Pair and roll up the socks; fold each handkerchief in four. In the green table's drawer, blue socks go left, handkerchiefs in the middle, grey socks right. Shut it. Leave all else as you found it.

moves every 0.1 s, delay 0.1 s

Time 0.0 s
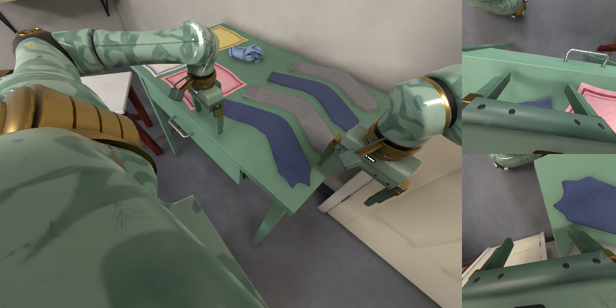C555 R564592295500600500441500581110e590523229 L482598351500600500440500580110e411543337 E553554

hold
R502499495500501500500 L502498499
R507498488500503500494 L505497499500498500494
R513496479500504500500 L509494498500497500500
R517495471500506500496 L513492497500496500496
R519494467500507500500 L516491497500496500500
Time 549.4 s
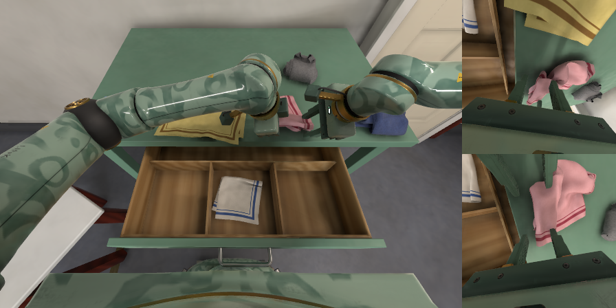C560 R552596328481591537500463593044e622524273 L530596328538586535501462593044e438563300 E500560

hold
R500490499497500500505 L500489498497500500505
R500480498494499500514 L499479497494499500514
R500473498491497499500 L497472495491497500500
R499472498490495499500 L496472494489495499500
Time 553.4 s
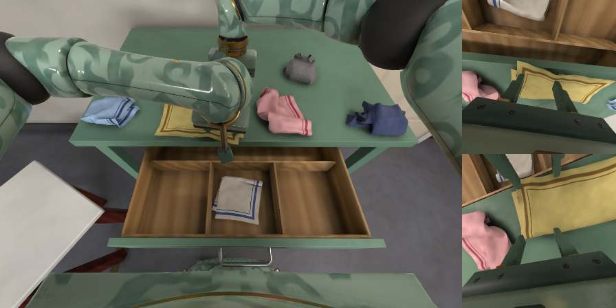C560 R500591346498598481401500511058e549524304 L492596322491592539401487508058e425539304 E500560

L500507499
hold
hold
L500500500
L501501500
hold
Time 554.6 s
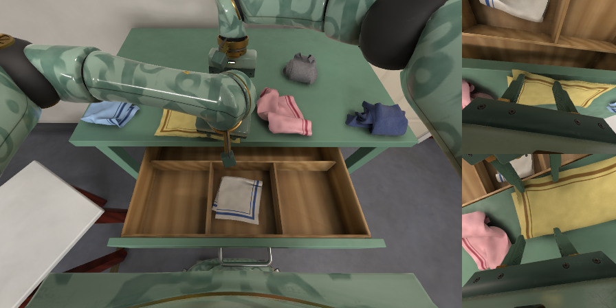C560 R500591346498598481401500511058e549524304 L493599323490592538401486508058e427541304 E500560

L504500506
L503500505
hold
hold
hold
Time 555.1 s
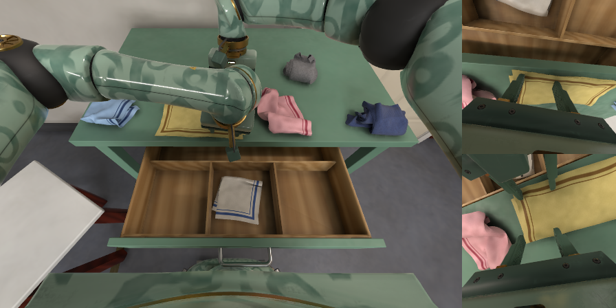C560 R500591346498598481401500511058e549524304 L495599325490592538401486508058e428541304 E500560

R500502501500499500500 L500498500500500499500
R499504503 L500496500500500498500
R498507504500498500500 L501495501500500497500
R498509503500497500500 L503495502500500495500e494506499
R499511502 L505497504500500494500e493510498
R499512501 L506499505500500493500
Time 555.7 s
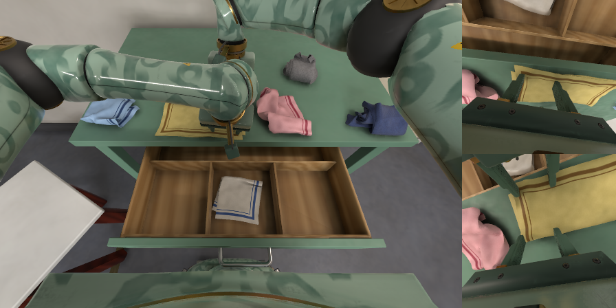C560 R499595348499598481400500508058e545528303 L496597326496593538401492508058e425543304 E500560

R500511500 L505502504500500494500
R500511499 L503504502500500496500
R500509499 L501506501
R500506499 L500506500
R500504499 L500504499
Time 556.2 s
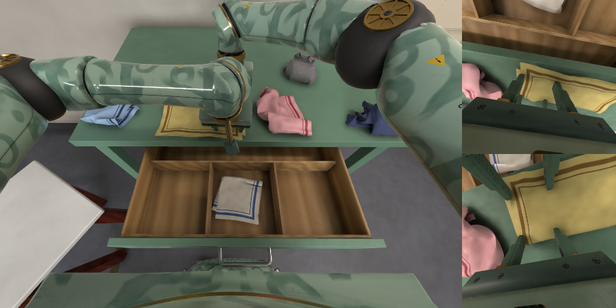C560 R499600348499598481400500508058e545531304 L497600328503593537400500508058e424547303 E500560

hold
hold
R500503499
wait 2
R500503499499500500490 L500501499500500500490
hold
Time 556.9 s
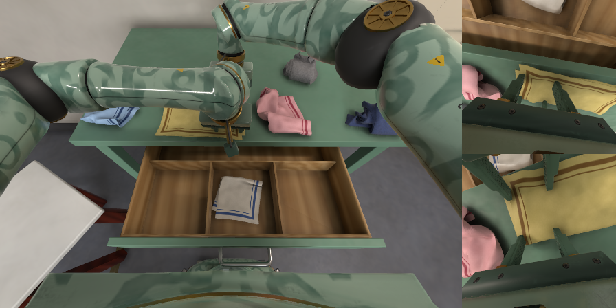C560 R499600348499598481400500508049e545531304 L497600328502593538400499508052e424547303 E500560

R500503499500500500497 L500501500500500499492
hold
L500501500499500500500
L500501500499500500503
hold
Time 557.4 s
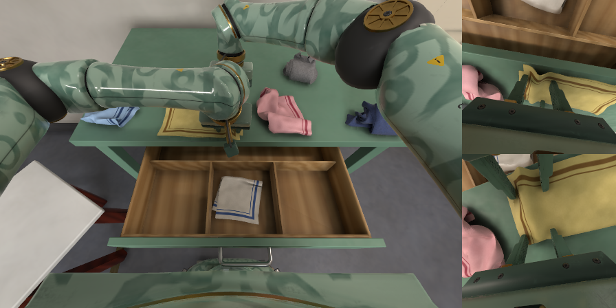C560 R499600348499598482400500508046e545531304 L497600328503593537400500508047e424547303 E500560

hold
R500503500499500500490 L500501500500500500490
hold
hold
R500503499 L500501499500500500497
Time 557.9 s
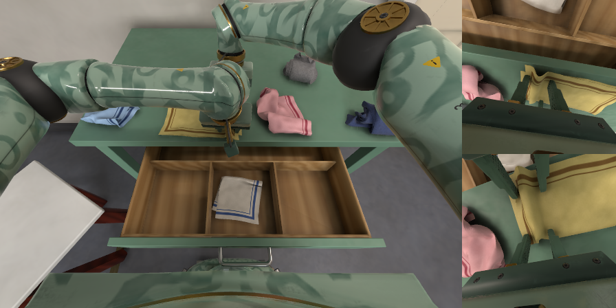C560 R499600349499598481400500508036e544532304 L498600328503593538400500508037e424547303 E500560

hold
hold
R500503499500500500490 L500501500500500500490
hold
R500503499500500500492
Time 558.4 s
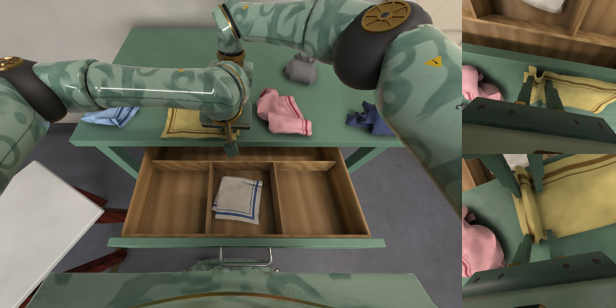C560 R499600348499598481400500508026e544532304 L497600328503592538400500508025e424547303 E500560

hold
R500503500500499501490 L500501500499500500490
hold
L501501500500500500497
hold
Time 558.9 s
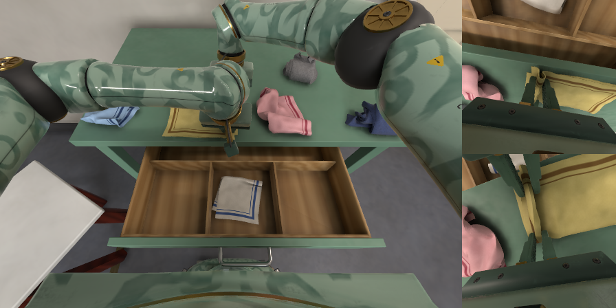C560 R499600348499598481400500507013e545531304 L498600328503593538400500508013e424547303 E500560

hold
R500503499500500500493 L500501499500500500493
R500503499500500500493 L500501499500500500493
hold
hold
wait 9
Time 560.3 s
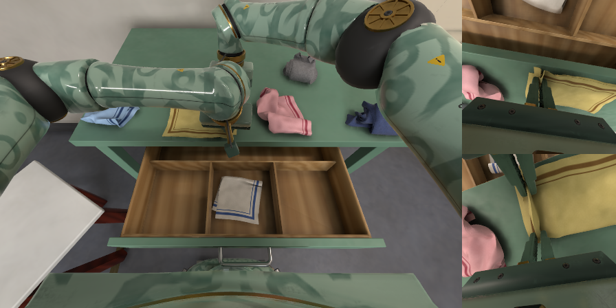C560 R499600348499598482400500507009e545531304 L498600328503592538400500508004e424547303 E500560

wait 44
R499497500 L499496500
R498490499 L498489500
R497481499 L497480499
R496474499 L496474498
R495473499500501500500 L495472498500501500500
R495473499500502500500 L494473499499502500500
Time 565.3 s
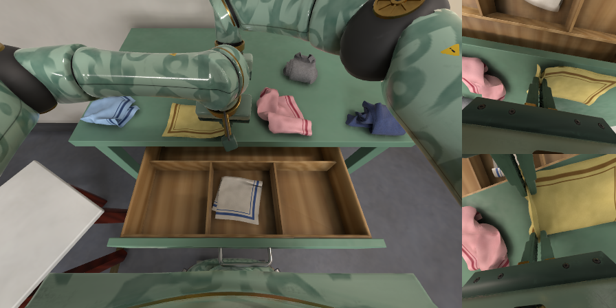C560 R498592348498598481400500507008e544526303 L496591328503593538400500508004e422539303 E500560

R494473498500503500500 L493473498499502500500
R493473497500503500500 L491473497500503500500
R492474497500503500500 L490474497500503500500
R492475497500503500500 L489475497500503500500
R493480497 L491480497e492491497
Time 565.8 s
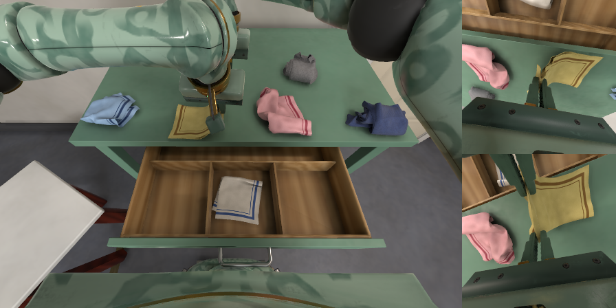C560 R494579347497598481401500512008e542520301 L492578327505593537401500512004e417532302 E500560

R495485497500502500500 L493485498500501500500
R497492499 L496492499
L499497499500501501500
hold
R501500499
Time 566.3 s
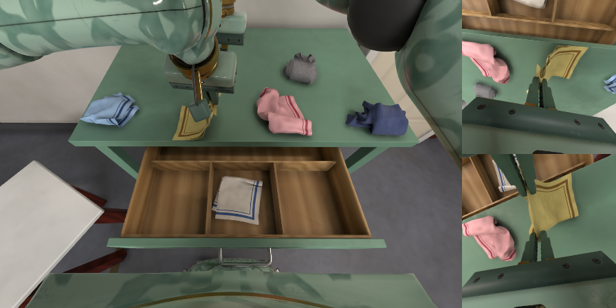C560 R492572346497598481401500515008e540517300 L489571326505593537401500515004e414528301 E500560

hold
hold
hold
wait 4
R498492499500502500500 L496492499500502500500
R495484498500505500500 L491484498500505500500
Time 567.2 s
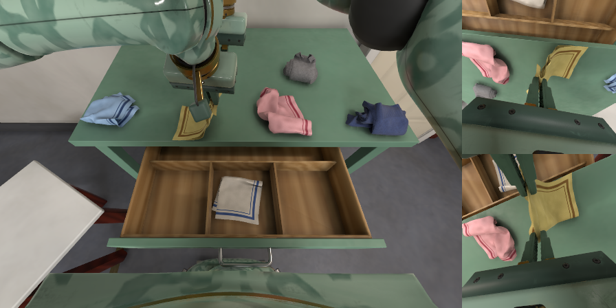C560 R492571346497598481401500516008e540516300 L489570326506593537401500516004e413528300 E500560

R493476496500509499500 L486476496500508500500
R492472495500511499500 L484472496500511500500
R493472494500511500500 L485472496500512500500
R495476494500512500500 L487476497500512500500
R498481494500513500500 L490480499500512500500
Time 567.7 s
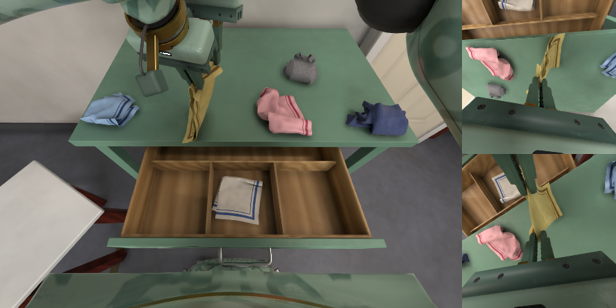C560 R488558343494598482406500534009e538510297 L481557324513593535406500535004e404523296 E500560

R500485494500514499500 L493485499499513499500
R502487493499514499500 L495488499499514499500
R503488493499514499500 L496489500499514499500
R505490493499514499500 L496490500499514499500
R506491492499514499500 L497491499499514498500e495510498
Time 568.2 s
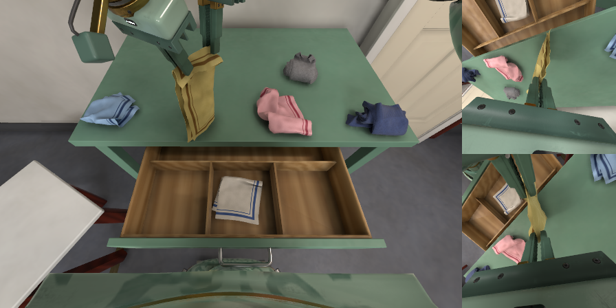C560 R489551340491598483418502558009e544504297 L478550324523593529419503558004e399525294 E500560

R507491492499515499500 L498492499499514498500e497510499
R508492492499515498500 L498493499499514499500e498509500
R508494491499514498500 L499494498499514499500e498507500
R507495491498514499500 L499495498499515499500
R508496490498515499500 L500495498499515499500
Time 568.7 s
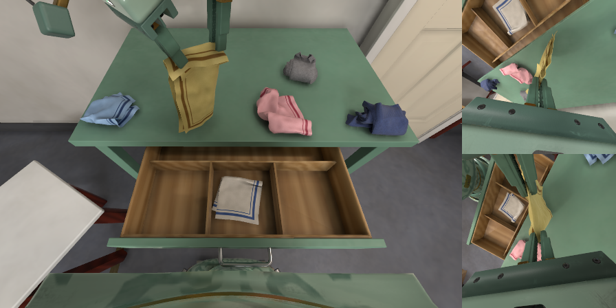C560 R493548336489598483437506577009e553499296 L477547323533593519438506578004e398530293 E500560

R508497489498515499500e517492497 L501497497499514499500
R508497489498514499500e517491495 L502498497498514499500
R509497488497514499500 L504498496497514499500
R510498487497514499500 L506498496497514499500
R510498486497514499500 L507498495497514499500
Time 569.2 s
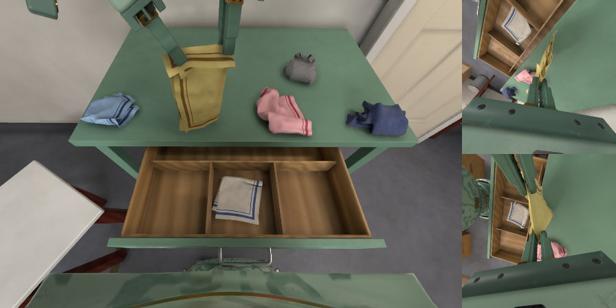C560 R498547330486597483460511591009e562496294 L479546322538592505461511591004e400532295 E500560

R511498484497514499500 L507498494497514499500
R511498483497514499500 L507498494498514499500
R511498483497514499500 L508499494498514499500
R511498482497514499500 L509499492497514499500
R512500480496511499500 L510500490496511499500
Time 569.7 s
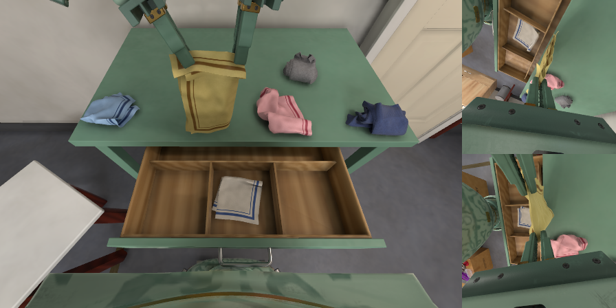C560 R503546322483597482486516598009e574494292 L483545319539592490487516598004e405532297 E500560

R514501477495508499500 L511501487495508499500
R515503474494506499500 L513503481494506500500
R515506471493505499500 L514506475493505500500e509507504
R514508469492504500500 L514508471493504500500
R513509468492503500500 L513509469493504499500
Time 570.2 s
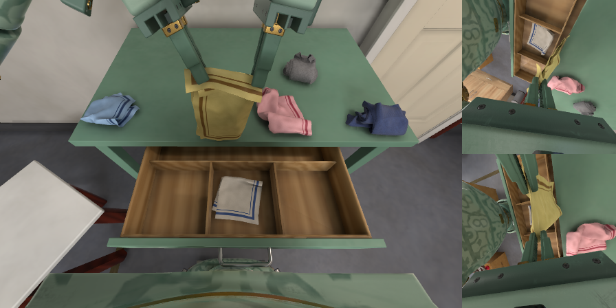C560 R511549308481594473498527596009e586495289 L490548308538589475498527596004e410535300 E500560

R511510469493502499500 L511510469493502500500
R509511470493501499500 L508511470493501500500
R507513471493500500500e511506498 L506513472493501500500
R506515471492500500500 L505515472493500500500
R505516472493500500500 L505516471493500500500
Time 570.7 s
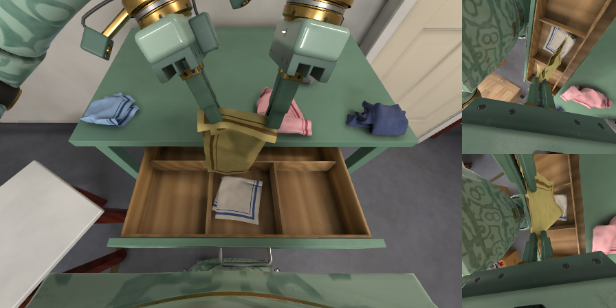C560 R516556292481590461501540592009e594499287 L495555293537585464501539592004e411541300 E500560

R504517472493500500500 L504517471492500500500
R503517472493500500500 L503518472492500500500e501523497
R502517473493500500500 L502518472493500500500
R502518473494499500500 L501518472494500500500
R501518474495500500500 L500518474495500500500
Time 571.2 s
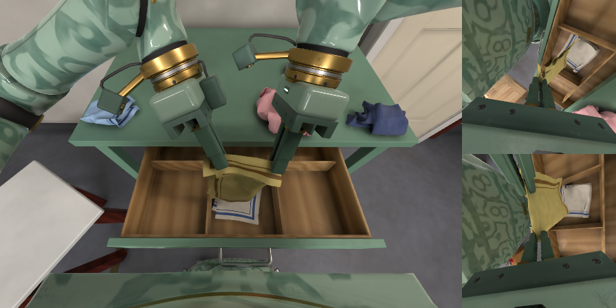C560 R517566277481585451500550586009e597506289 L496565278537580453501550586004e410552298 E500560

R501518474495500501500e502510504 L500519474495500500500
R501518475495500501500 L500518476495500500500
R500515480496500500500 L499515480496500500500
R499511486497500500500 L499511485497500500500
R500505492 L499506492
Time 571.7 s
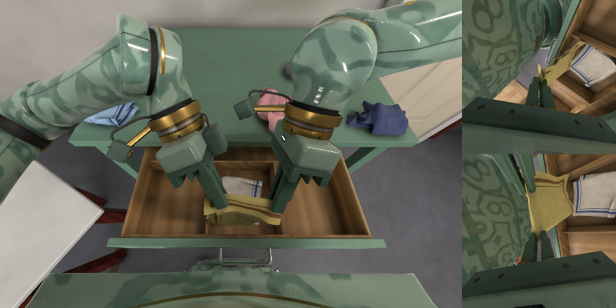C560 R517575266480581444500557582009e597511291 L496574267537576447501557582004e409561295 E500560

hold
hold
hold
hold
hold
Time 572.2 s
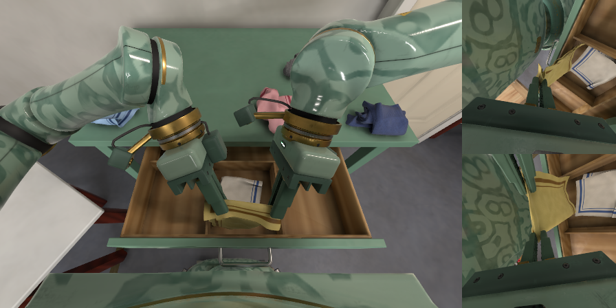C560 R517575266480580444500557582009e598511291 L496575266537576447501557582004e409561294 E500560

hold
hold
hold
hold
hold
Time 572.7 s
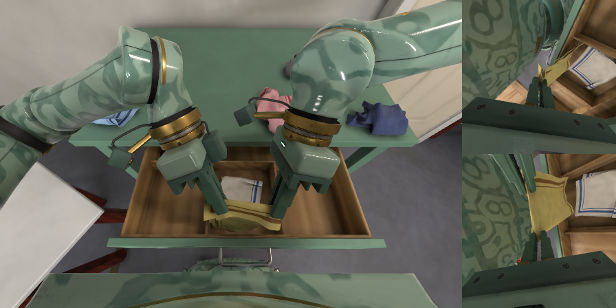C560 R517575266480580444500557582009e598511291 L496575266537576447501557582004e409561294 E500560

hold
hold
hold
hold
hold
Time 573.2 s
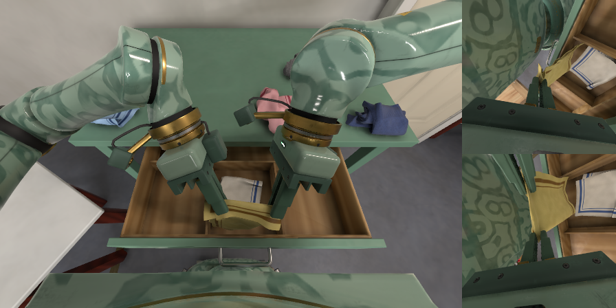C560 R517575266480580444500557582009e598511291 L496575266537576447501557582004e409561294 E500560

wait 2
R502503498 L502503498
R504507496 L504507496
R505511495 L505511496
R506513497 L505513497
R504513501501500500500 L504513501501500500500
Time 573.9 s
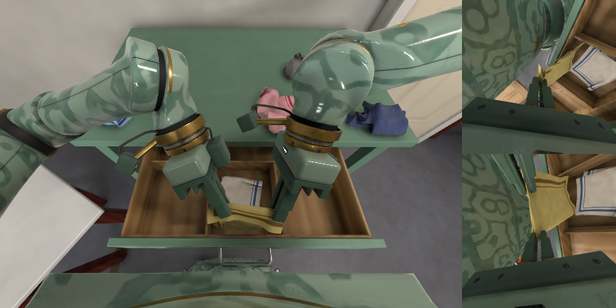C560 R519579264480580444500557582009e599514291 L498578265537576447501557582004e411565294 E500560

R502512506502500500500 L502512506502500500500e501510495
R500511511503500500500 L500511511503500500500e500509495
R500511514504500500500 L499511514504500500500e499505497
R500511514504500500500 L500511514504500500500
R500511513505500500500 L500511514505499500500
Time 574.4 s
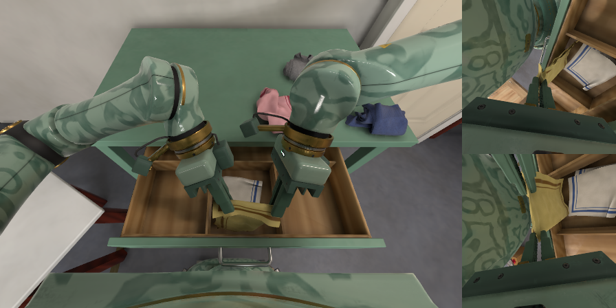C560 R520586270480583448500553585009e598516292 L499585270537578450501553585004e411569292 E500560

R500512512505500500500 L500512513505500500500
R500512513506500500500 L500512512505500500500
R500512513506500500500 L500512512506500500500
R500512512506500500500 L499512513506500500500
R500512512506500500500 L499513513506500500500
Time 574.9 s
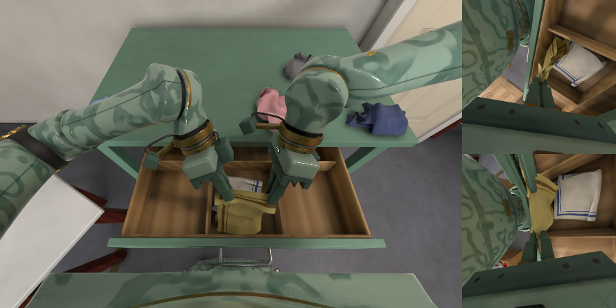C560 R520593277480587456500545589009e597517293 L499592277537583458501545589004e410571290 E500560

R499512513506500500500 L500512513506500500500
R499510511505500500500 L500510510505500500500
R500506507503500499500e495497502 L499507506504500500500
R500503503 L499503503
R500500500501500500500
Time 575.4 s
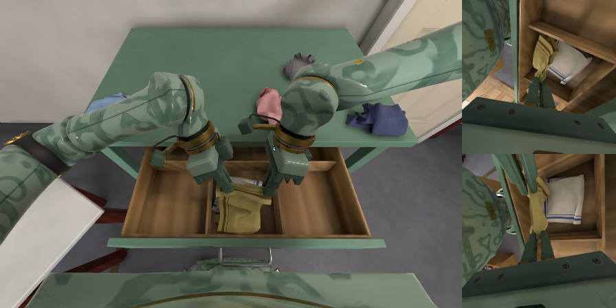C560 R519598282481591463500538593009e595517294 L499597283537586465501538593004e410573289 E500560

hold
hold
R500500500
L500500500
hold
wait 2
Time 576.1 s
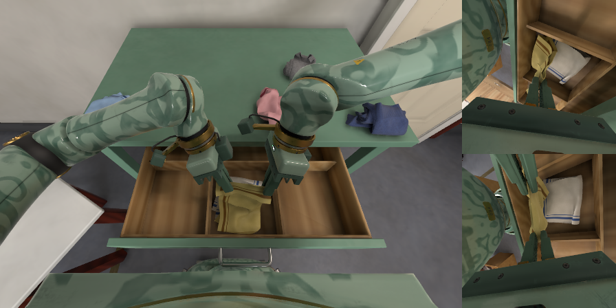C560 R519598282481591463500537593009e595517294 L499597283537586465501537593004e410573289 E500560

R500500503501500500500 L500500503501500500500
R500500508503500500500 L500500508503500500500
R500502513505500500500 L500501513505500500500
R499503515506500500500 L499503516506500500500e501502499
R499504517507500500500 L499504517507500500500e502504498
R499504517507500500500 L499504517507499500500
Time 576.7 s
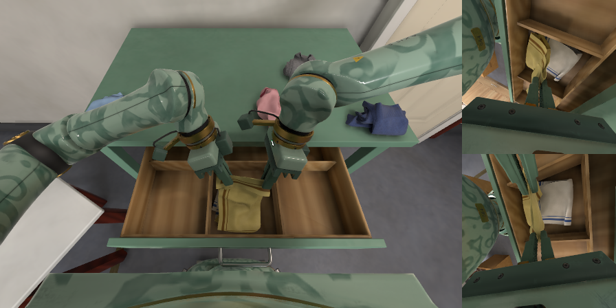C560 R519599288481593470500531595009e594516295 L498598289537588471501531595004e411573289 E500560

R500505516507500500500 L500505516507499500500
R500506516507500500500 L500506516507500500500
R499507516507500500500 L499507515507500500500
R499507515506500500500 L499508515507500500500
R499506511505500500500 L499507512505500500500
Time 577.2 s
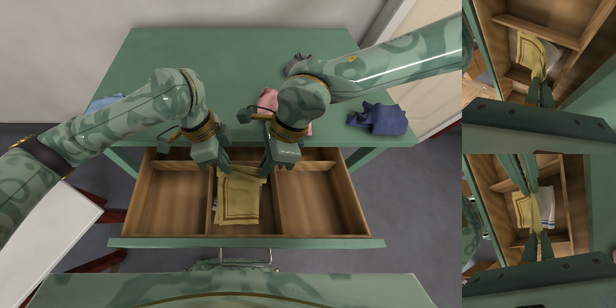C560 R519602297481596481500519598009e593516295 L498601297537591481501520598004e411575289 E500560

R499505508504500500500 L499505508504500500500
L500502504
R500500501 L500500501
hold
hold
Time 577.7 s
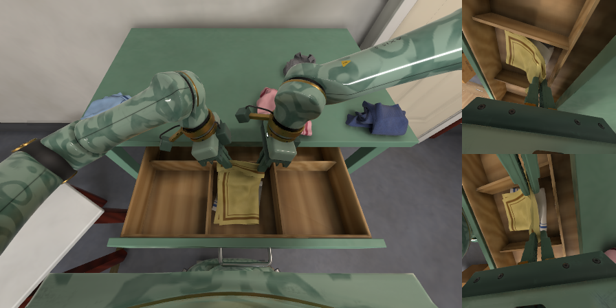C560 R519604301481597486500514599009e592516296 L498604301537592487501514599004e411576288 E500560

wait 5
R500503501501500500500 L499503501501500500500
R499508502502500500500 L499508503
R498513503502500500500 L498512503502500500500
R498515503503500500500 L498515502503500500500
R498517499 L497517499503500500500
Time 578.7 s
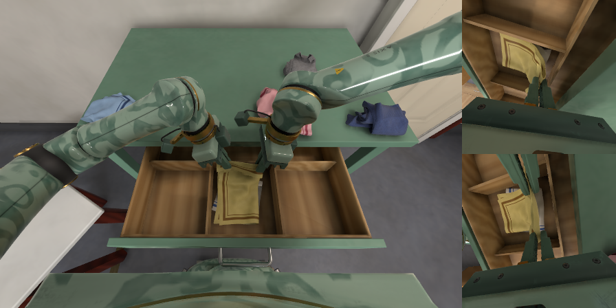C560 R518609302481598489500511599009e590519297 L497609302537592489501511599004e411579285 E500560

R497517495502500501500 L497517496503500500500e498515487
R497515492503500500500e493505504 L497515493503499500500
R498512490503500500500e493502503 L498513490503499500500
R498510487503500500500 L498510487503500500500
R499509484503500500500 L499509484503500500500
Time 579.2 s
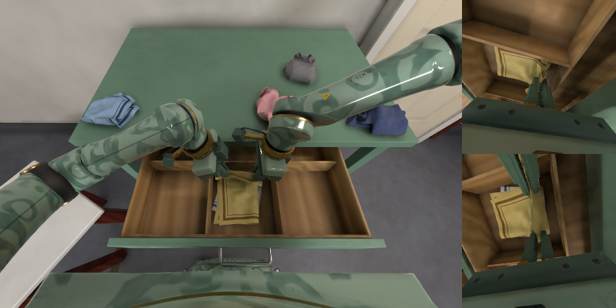C560 R517618298481598494500506600009e587522299 L496617299538592494501506600004e409586279 E500560

R499508483503500500500 L499509484503500500500
R498508484503500500500 L498508484503500500500
R498508484503500500500 L498509484503500500500
R499508484 L499508485
R500506487501500501500 L499506487501500500500
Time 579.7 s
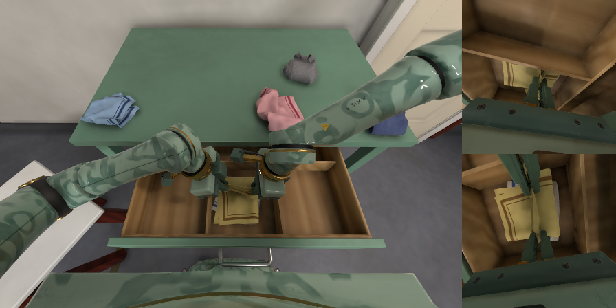C560 R516623290481598499500501600009e584526301 L495622290538593499501501600004e407590273 E500560

R500504491501500500500 L499504491501500500500
R500502495501500500500 L500502495
L500501498
hold
hold
